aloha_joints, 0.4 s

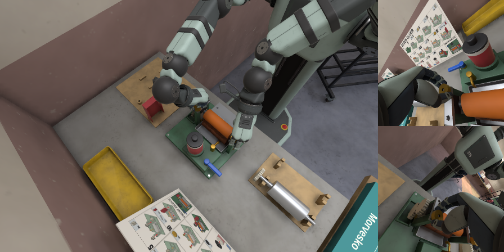R joints 108 -4 22 39 -9 -103 -140, 541 -85 147, 0 0 -100, -97 25 0, 18, tips 9 24 104, 19 53 105, 5 56 105, -8 37 47. L joints 141 -14 29 102 42 -11 44, 541 86 146, 2 -1 -100, -84 -54 -2, 18, tips 15 -24 104, 19 -54 105, 4 -55 105, -9 -36 47. Torso joints 692. Base. Camera 779 164 715, -26 -34 -90, -72 69 -5
[2.455, -0.236, 0.507, 1.777, 0.733, -0.195, 0.766, 0.22, 0.015, -0.024, 0.104, 0.019, -0.054, 0.105, 0.004, -0.055, 0.105, -0.009, -0.036, 0.047, 1.885, -0.064, 0.389, 0.677, -0.163, -1.799, -2.437, 0.23, 0.009, 0.024, 0.104, 0.019, 0.053, 0.105, 0.005, 0.056, 0.105, -0.008, 0.037, 0.047, 0.692, 0.000, 0.000, 0.000]

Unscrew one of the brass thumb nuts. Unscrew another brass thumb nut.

[2.459, -0.224, 0.506, 1.790, 0.719, -0.199, 0.739, 0.25, 0.015, -0.022, 0.104, 0.019, -0.055, 0.105, 0.004, -0.056, 0.105, -0.008, -0.035, 0.048, 1.904, -0.061, 0.401, 0.711, -0.150, -1.765, -2.412, 0.25, 0.009, 0.023, 0.104, 0.019, 0.054, 0.105, 0.005, 0.057, 0.105, -0.008, 0.037, 0.047, 0.692, 0.000, 0.000, 0.000]
